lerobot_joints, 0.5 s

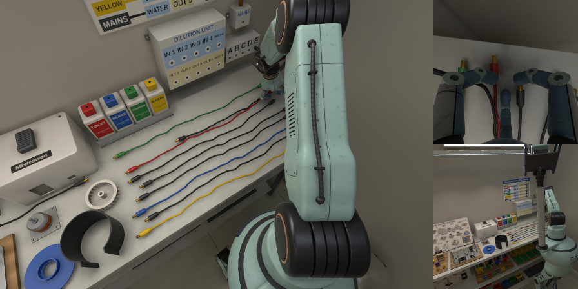R joints 32 49 87 146 -28 19, 484 -408 23, 6 -40 -92, -92 34 -21, 27, tips 0 -21 133, 18 11 133, -19 10 133. Torso joints 307. Base. Head -32 58. Camera 29 173 695, 45 -28 -85, -53 -85 0
{"j1.pos": 32.4, "j2.pos": 49.1, "j3.pos": 86.9, "j4.pos": 146.2, "j5.pos": -27.6, "j6.pos": 19.2, "grip.pos": 19, "thumb_x.pos": 0.0, "thumb_y.pos": -21.0, "thumb_z.pos": 132.7, "index_x.pos": 18.4, "index_y.pos": 11.2, "index_z.pos": 132.6, "middle_x.pos": -18.8, "middle_y.pos": 10.3, "middle_z.pos": 132.7, "t1.pos": 307.1, "forward.pos": 0.0, "left.pos": 0.0, "turn_left.pos": 0.0, "pan.pos": -31.9, "tilt.pos": 57.9}

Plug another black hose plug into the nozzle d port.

{"j1.pos": 31.3, "j2.pos": 51.8, "j3.pos": 83.3, "j4.pos": 146.5, "j5.pos": -29.0, "j6.pos": 18.6, "grip.pos": 19, "thumb_x.pos": 0.0, "thumb_y.pos": -20.9, "thumb_z.pos": 132.7, "index_x.pos": 18.3, "index_y.pos": 11.2, "index_z.pos": 132.7, "middle_x.pos": -18.7, "middle_y.pos": 10.2, "middle_z.pos": 132.8, "t1.pos": 307.0, "forward.pos": 0.2, "left.pos": 0.0, "turn_left.pos": 0.0, "pan.pos": -31.9, "tilt.pos": 57.9}
